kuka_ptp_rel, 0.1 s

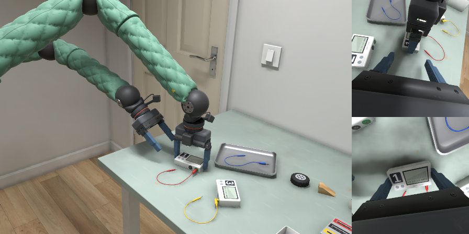R joints 120 1 125 102 -118 -53 -92, 637 -690 22, 0 1 -100, 15 -99 -1, 99. L joints 94 -15 -102 80 -105 30 -153, 620 -586 58, 12 -76 -64, -99 -16 0, 81. Torso joints 526. Camera -114 -1221 592, 71 57 -41, 64 -77 3

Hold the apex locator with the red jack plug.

R: GRIP(110.0)
